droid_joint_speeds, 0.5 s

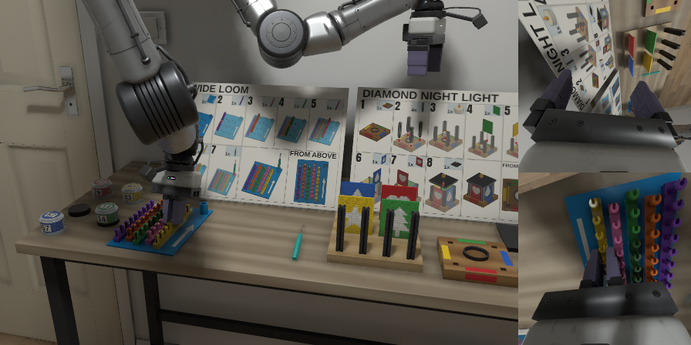R joints 26 2 -121 82 31 -89 22, 76 -8 834, 1 -36 -93, -100 -3 0, 10. L joints 33 -13 25 89 -21 -114 140, 556 278 1130, 4 -8 -100, -27 -96 6, 94. Torso joints 706. Base. Camera 552 -832 1300, -30 88 -36, 95 32 -1

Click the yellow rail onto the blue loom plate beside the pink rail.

[0.03, -0.04, -0.01, 0.04, 0.05, -0.06, 0.03, 0.74, 0.00, 0.00, 0.00, 0.00, 0.00, 0.00, 0.00, 0.00, 0.001, 0.000, 0.000, 0.000]
